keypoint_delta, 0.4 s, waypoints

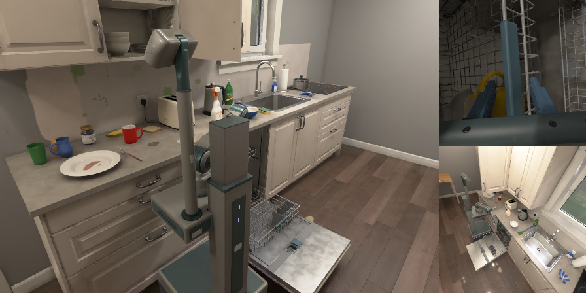R 100 864 1691, -17 70 69, 53 66 -53, 46. Base. Camera 1508, 0 40 91, 100 1 0

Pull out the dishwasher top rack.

R500500500525531475475470524 B500500500
